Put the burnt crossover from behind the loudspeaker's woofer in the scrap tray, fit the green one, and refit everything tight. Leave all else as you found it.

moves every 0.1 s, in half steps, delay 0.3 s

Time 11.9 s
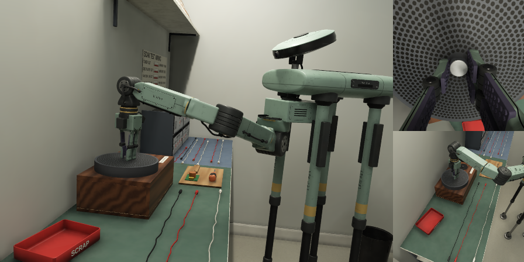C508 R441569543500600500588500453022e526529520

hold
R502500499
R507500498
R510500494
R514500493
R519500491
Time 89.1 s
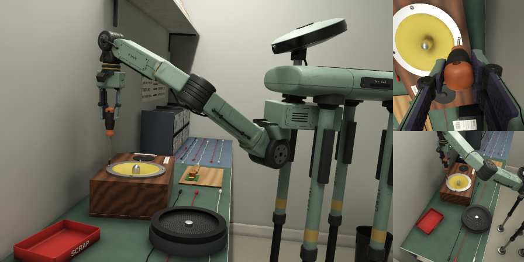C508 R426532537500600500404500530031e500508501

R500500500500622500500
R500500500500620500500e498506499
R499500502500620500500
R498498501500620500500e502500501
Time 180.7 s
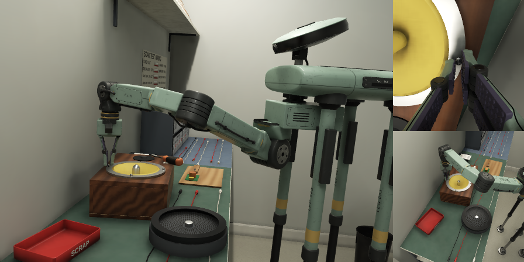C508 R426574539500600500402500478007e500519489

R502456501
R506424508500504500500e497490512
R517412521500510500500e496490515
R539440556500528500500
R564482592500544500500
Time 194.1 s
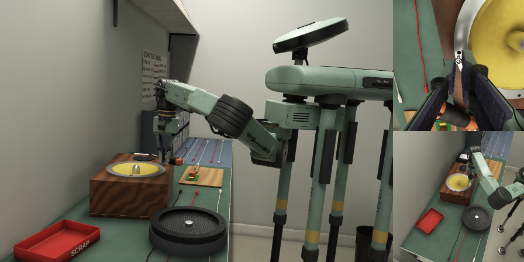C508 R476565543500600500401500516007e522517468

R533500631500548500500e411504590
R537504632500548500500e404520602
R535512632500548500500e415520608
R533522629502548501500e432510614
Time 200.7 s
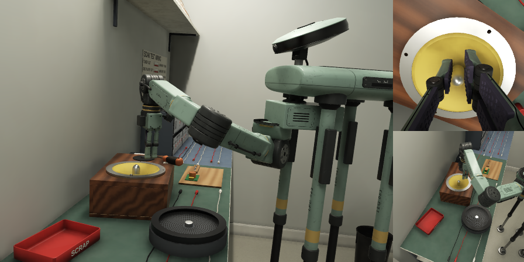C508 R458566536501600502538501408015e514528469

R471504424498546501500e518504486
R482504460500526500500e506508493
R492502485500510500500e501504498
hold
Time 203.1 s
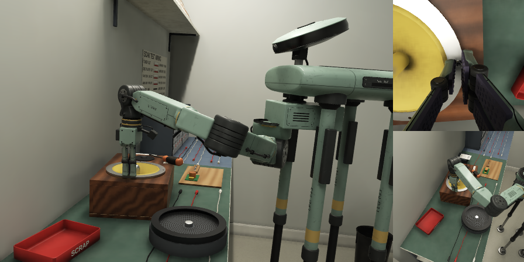C508 R450575513501600501490501400007e522532462

R502500492500380500500
R504500493498380499500
R506500493498378499500
R506500493500382500500e514478502
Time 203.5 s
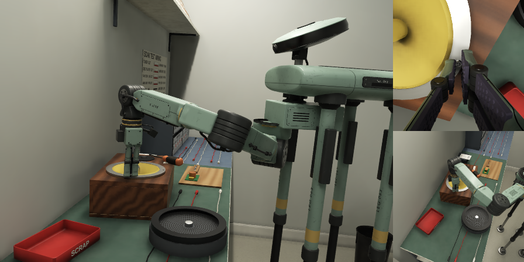C508 R450575513500600501558501419007e525528462

R508500494501380498500e511488499
R510500494501378498500e507496498
R509500496499378498500e505500497
R511500497499380498500e502502499
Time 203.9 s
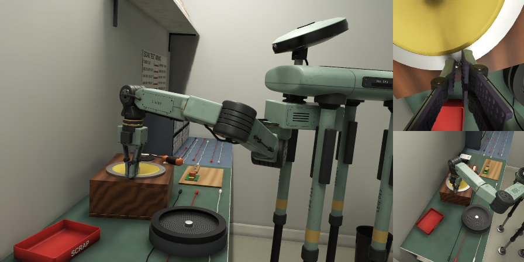C508 R451575512499600501599501489007e527523463

R511500499499380498500e502502499
R511500499499380498500e504492501
R510500501499382498500e500500500
R510500501499382498500e501492502
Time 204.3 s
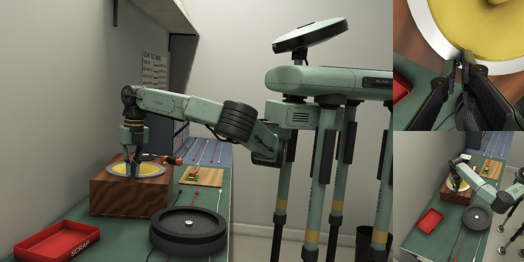C508 R452575513498600501573501568007e528523462

R510500503501380498500e498502501
R508500502501380498500e497496503
R507500504501378496500e492510500
R505500503501380496500e493498504
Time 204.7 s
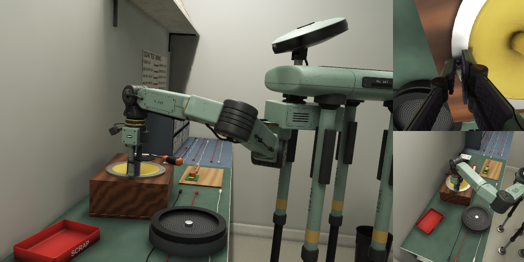C508 R452575513498600500499500600007e528522463

R503500505501380498500e493500504
R503500505501380498500e495498505
R501500504501378498500e495498505
R501500502501380498500e493502504
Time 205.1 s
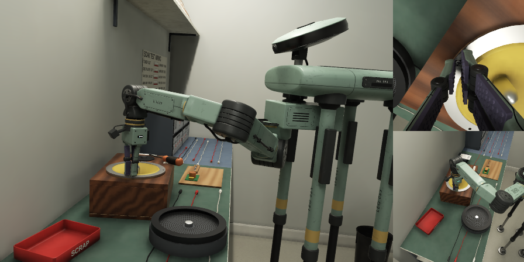C508 R452575514499600500432500573007e527523463

R499498502501388498500
R501496502501428498500
R501494502501468498500
hold
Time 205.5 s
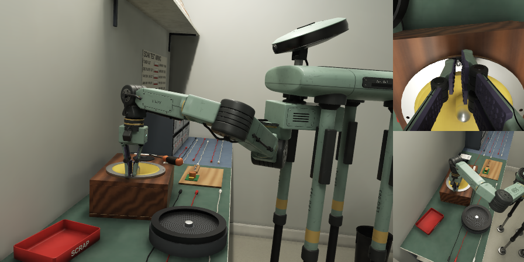C508 R451575514500600499401500489007e526522464

R502498501
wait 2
R502478501
R503456505500502500500
R511440528500510500500
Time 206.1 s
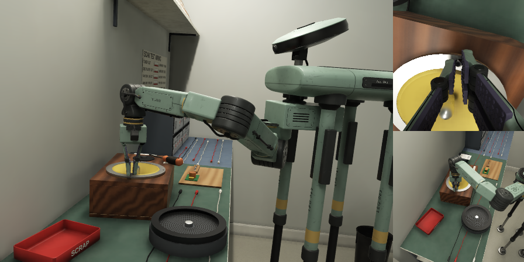C508 R451574514500600500403500475007e526520465

R520440557500520500500e487478519
R533460594501534498500e472484526
R544482622500544500500e463490531
R549498631500548500500e449504536
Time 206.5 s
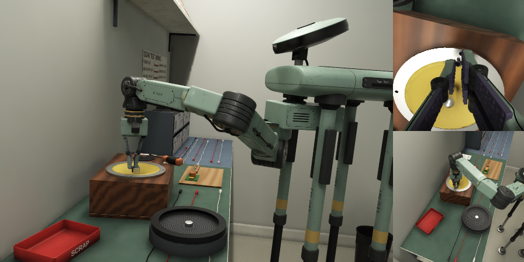C508 R452567516500600500403500477007e526517466

R550498636500550500500e430522543
R550498636501548498500e425518554
R548498635501548498500e430504566
R550498636501550498500e435494578
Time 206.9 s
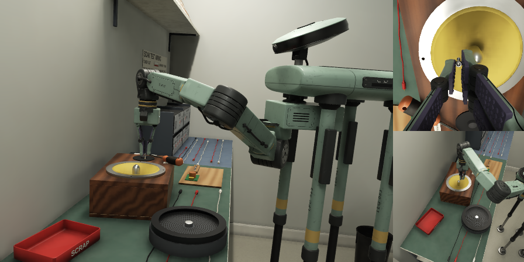C508 R461561542500600499400500509007e515516474

R550500636502550501500e437494587
R549504633502546501500e442494592
R549506633502548499500e443496603
R547516631501548498500e448502608
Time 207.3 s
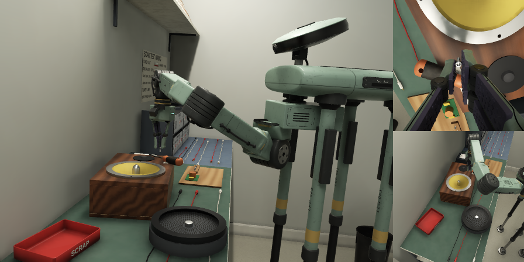C508 R471561570500600498410501543007e501516490

R547528631502546501500e450516615
R547538633502546501500e446544624
R546540630502546501500e453550626
R546542630502546499500e469540628
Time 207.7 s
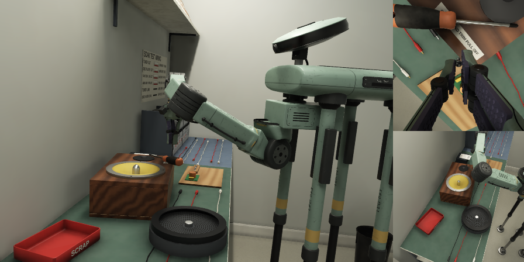C508 R481563597500600498429501571007e490516513

R547544631502546501500e486528629
R546544628502546501500
R547542627502546501500
R545542626502546501500
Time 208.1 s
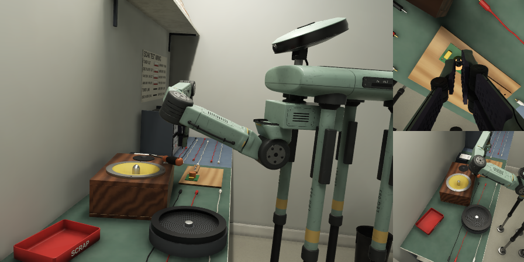C508 R490571624500600499456501590007e483524539

R545544626502546501500
R543552624502542501500e535526615
R537560607502538501500
R522566570504526501500
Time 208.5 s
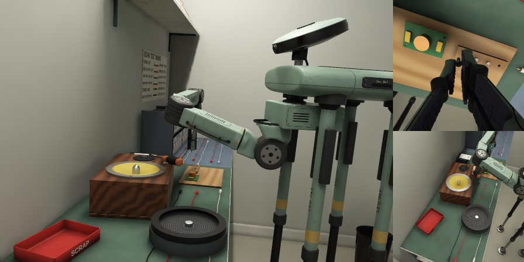C508 R500580650500600498488502599007e486530566

R508564533
R498542508502502501500
hold
hold
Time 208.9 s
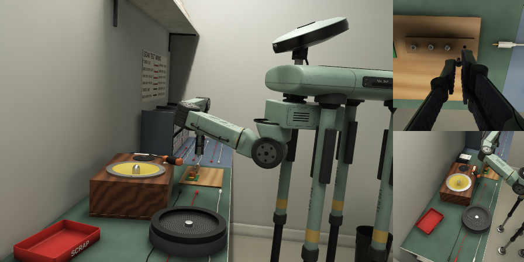C508 R507590668500600498510502599007e491534580

hold
hold
hold
R498500501
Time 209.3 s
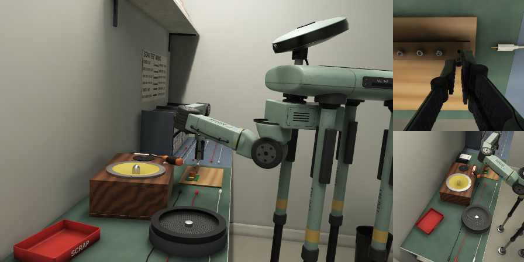C508 R507596669499600499511501599007e491537581

hold
R498500499
hold
hold
R498512501
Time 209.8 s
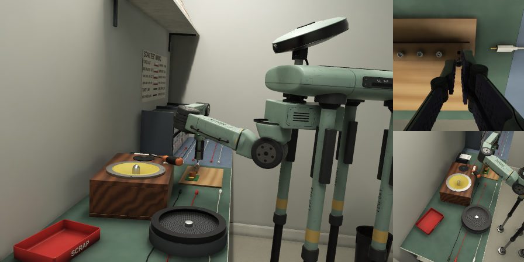C508 R507596670499600499511501599007e491537581

R496524501
R496530501
R498522499
R500514500
hold
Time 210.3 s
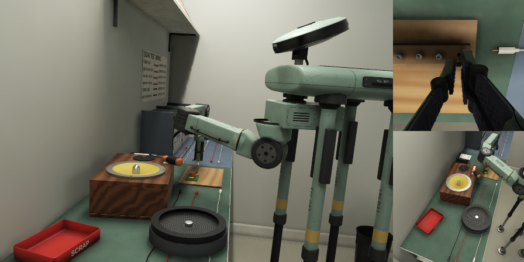C508 R506599670500600499511501599007e491539581

hold
hold
R500504500
R500510500
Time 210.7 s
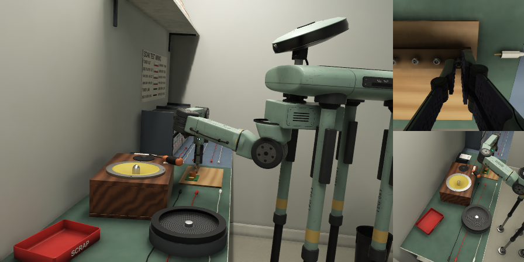C508 R506601670500600499511501599007e491540581

R500512500
R500506500500500500508
R500502500
hold
hold
